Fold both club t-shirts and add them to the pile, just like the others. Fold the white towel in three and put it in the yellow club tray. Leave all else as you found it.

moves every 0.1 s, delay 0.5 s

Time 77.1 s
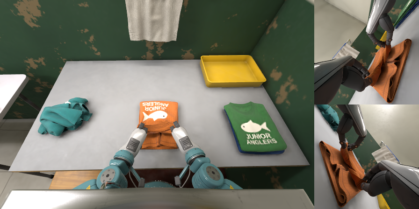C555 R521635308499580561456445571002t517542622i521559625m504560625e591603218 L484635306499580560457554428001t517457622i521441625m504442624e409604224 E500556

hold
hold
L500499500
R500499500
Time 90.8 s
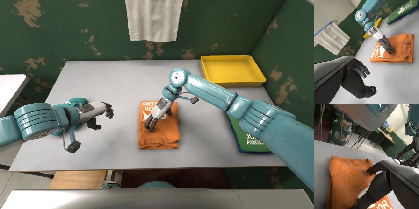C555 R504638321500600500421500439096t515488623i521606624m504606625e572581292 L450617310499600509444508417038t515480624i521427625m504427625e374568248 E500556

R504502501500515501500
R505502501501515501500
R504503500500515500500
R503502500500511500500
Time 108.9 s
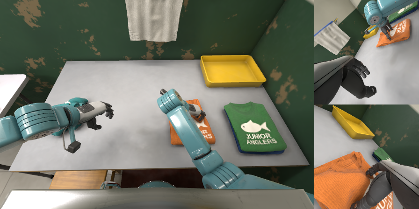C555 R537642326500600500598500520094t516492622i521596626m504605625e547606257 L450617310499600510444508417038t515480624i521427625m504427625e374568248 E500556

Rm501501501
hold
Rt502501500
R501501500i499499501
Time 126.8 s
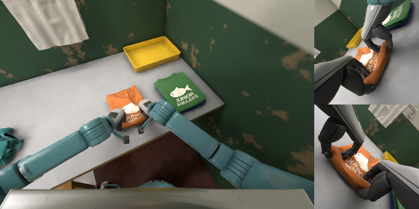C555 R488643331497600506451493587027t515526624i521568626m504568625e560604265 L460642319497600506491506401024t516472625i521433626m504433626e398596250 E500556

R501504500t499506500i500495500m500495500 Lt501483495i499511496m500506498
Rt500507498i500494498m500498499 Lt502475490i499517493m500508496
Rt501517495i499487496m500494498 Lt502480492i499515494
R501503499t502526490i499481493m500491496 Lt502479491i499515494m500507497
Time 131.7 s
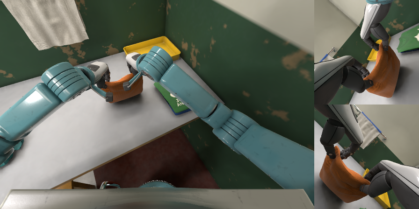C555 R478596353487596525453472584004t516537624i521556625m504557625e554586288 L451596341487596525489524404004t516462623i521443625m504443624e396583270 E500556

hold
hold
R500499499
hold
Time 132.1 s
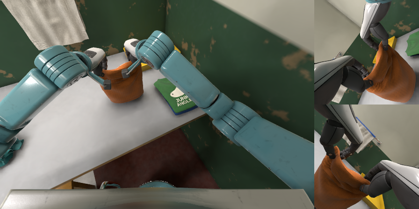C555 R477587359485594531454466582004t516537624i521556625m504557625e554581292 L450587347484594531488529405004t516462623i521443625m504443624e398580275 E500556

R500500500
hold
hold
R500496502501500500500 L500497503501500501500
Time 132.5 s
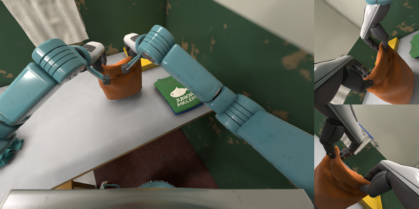C555 R477584361484593533455464581004t516537624i521556625m504557625e555579294 L450584349484593533488531406004t516462623i521443625m504443624e398579277 E500556

R500491506503500501500 L501492507502500502500
R503489509503500501500 L505490510
R507490512 L509492512501501501500
R512492514 L513494513
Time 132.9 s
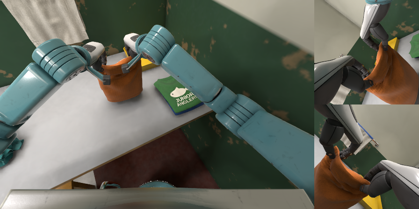C555 R477584361484593533455463581004t516537624i521556625m504557625e555579294 L450584349484593533487531406004t516462623i521443625m504443624e398579277 E500556

R517494515501500500500 L517494514
R521495515501500501500 L521494514501501500500
R523495515 L523495514
R524496515 L524496515501501501500
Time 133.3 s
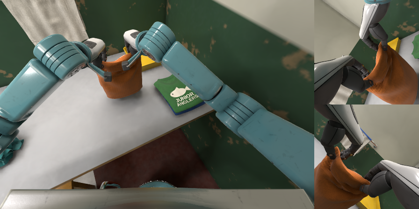C555 R478581363483592535455461580004t516537624i521556625m504557625e555577295 L451581351482592535487533406004t516461623i521443625m504443625e400578279 E500556

R525497515501500500500 L525497515
R525498515 L525497514501501501500
R524498514 L524498513
R522499513 L522499512500501500500
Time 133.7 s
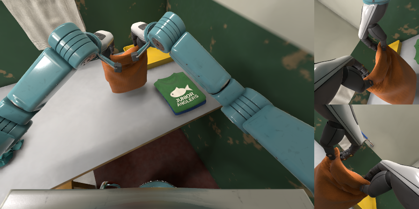C555 R484579370483592536455460580004t516537624i521556625m504557625e559575297 L458579357482592535486533407004t516461623i521443625m504443625e407577285 E500556

R521499513 L521499512500501500500e516493509
R520500513 L521500512
R520500512 L521500512
R521500512 L521500511500501500500
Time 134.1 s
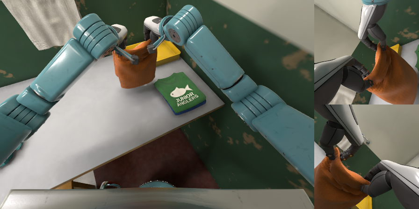C555 R495577376482591537455459580004t516537624i521556625m504557625e565574298 L468577364481591536484533407004t516461623i521443625m504443625e417575292 E500556

R521500512 L520500511
R520501512 L521500511
R521500512 L521500511501501500500
R522500512 L521501511
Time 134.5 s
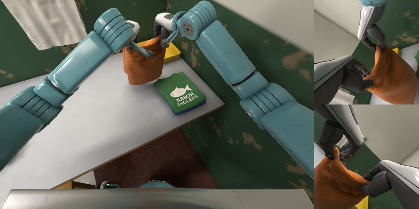C555 R504577382482591537455459579004t516537624i521556625m504557625e570572298 L477577369481591536483533407004t516461623i521443625m504443625e425573296 E500556

R521501511 L521501511
R520501510 L520501510
R518501509 L518501508
R516501508 L516501507
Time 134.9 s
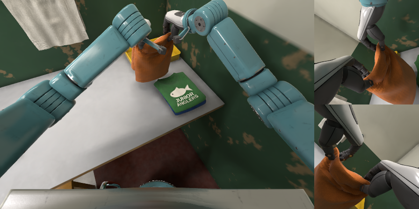C555 R513577387482591537455459580004t516537624i521556625m504557625e575570298 L487577374481591536482533407004t516461623i521443625m504443624e434570299 E500556

R514501507 L514501506500501500500
R511501505 L511501505e508493503
R508500504 L509501504e505492503
R506500503 L507500503e503492503
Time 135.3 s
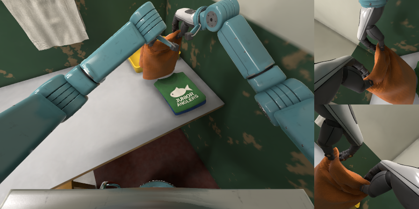C555 R522577392482591537455459580004t516537624i521556625m504557625e578568299 L495578379481591536482533407004t516461623i521443625m504443624e443567301 E500556

R504500502 L504500501e500493502
L502500501e499496502
R501501500
L500500500
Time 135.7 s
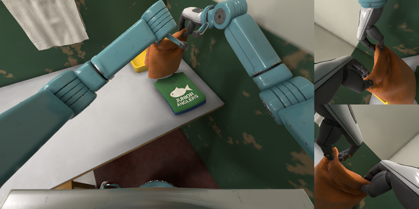C555 R528578395482591537455459580004t516537624i521556625m504557625e580567299 L501578382481591536481533407004t516461623i521443625m504443624e448564301 E500556

hold
hold
hold
hold
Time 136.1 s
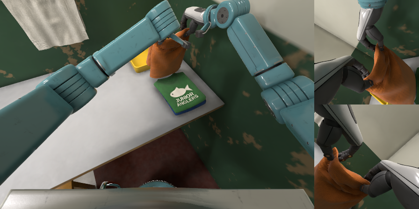C555 R529578396482591537455459579004t516537624i521556625m504557625e580567299 L504579382482591536481533408004t516461623i521443625m504443624e449562303 E500556

L499500500
hold
hold
hold
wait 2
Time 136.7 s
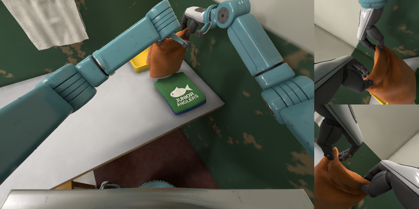C555 R530578396482591537455459580004t516537624i521556625m504557625e581567299 L504578382482591536481533408004t516461623i521443625m504443624e449561303 E500556

R499500502 L500500502
R498501504 L499501504
R497503506 L498503506
R496505508 L497504507e498495502
R496506508 L497505507e496494502
R498507506500499500500 L498507505e497496501
R501509499 L501509499e498501499
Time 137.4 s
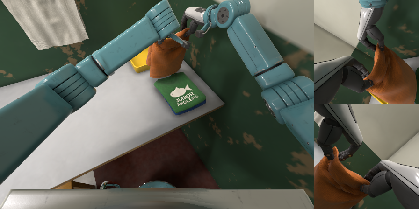C555 R530578396482591537455459580004t516537624i521556625m504557625e580566299 L503578383482591536481533407004t516461623i521443625m504443624e449561303 E500556

R504509492500500500500 L504509492
R507510486499500500500 L507510486499500499500
R508510483 L508511483
R509511484499500499500 L508510484498500499500
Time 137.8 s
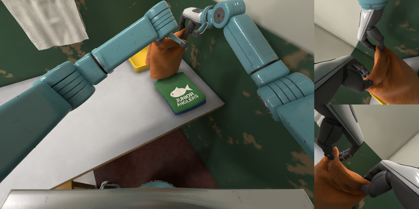C555 R528580399482591537455459580004t516537624i521556625m504557625e577565300 L502580386482591536481533408004t516461623i521443625m504443624e448560303 E500556

R508511486498500499500e514507492 L507511485
R507511487497500499500 L507510486498500499500
R507511487497500499500 L507511487497500499500
R507511487498500499500 L508511487
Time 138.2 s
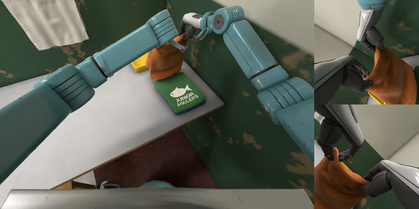C555 R529584397482592536454460580004t516537624i521556625m504557625e580568298 L504585383482592536481533407004t516461623i521443625m504443624e448562302 E500556

R506511487498500499500 L507512487498500499500
R507512487497500499500 L507512487497500499500
R507511488497500499500 L507511487497500499500
R507512488497500499500 L507512487497500499500
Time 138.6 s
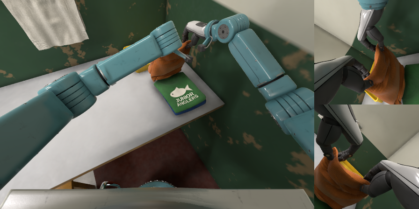C555 R533589390483593533454463581004t516537624i521556625m504557625e586572294 L507589376483593534482531407004t516461623i521443625m504443624e448566301 E500556

R506512488497500499500 L507512488498500499500e498501500
R506512488498500499500 L506512488498500499500e496497502
R507513489498499498500 L505512489497500499500e498500500
R506513489497499498500 L506513489497500499500
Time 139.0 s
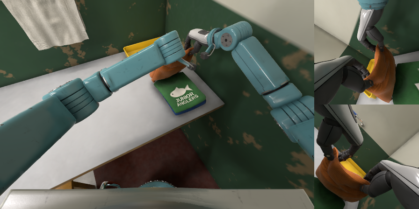C555 R536594384485594530454466582004t516537624i521556625m504557625e590575290 L510594371485594530482528406004t516462623i521443625m504443624e449569299 E500556

R506514489497499499500 L507514489497500499500
R506514489498499499500 L507513489498500499500e500502498
R506513489498499499500 L506514489498500498500e498499501
R506514490497499498500 L505514490497500498500e499500500
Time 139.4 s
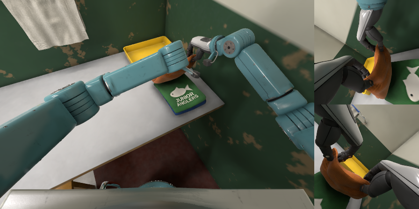C555 R539600378487595527453470583004t516537624i521556625m504557625e594578286 L513600364487595527483524405004t516462623i521443625m504443624e449571298 E500556

R506514490 L506514490e500500500
R506515490497499499500 L506514490498501499500e501498501
R506515490497499499500 L506514490497500499500e501500500
R505515491497500498500 L505515491497500498500e501500500
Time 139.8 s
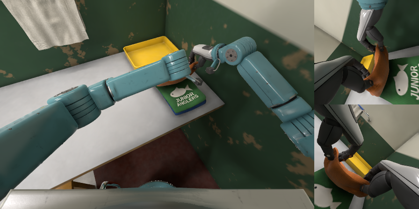C555 R541605374488596523451474583004t516537624i521556625m504557625e596580283 L516605360488597523483521404004t516462623i521443625m504443624e450572298 E500556

R504516491497500498500 L505516491496500498500e500498501
R504515492497500498500 L504515492496500498500e500495502
R504516492496500498500 L504515492496500498500e501496502
R504515493496500498500 L504515493496500498500e501500500
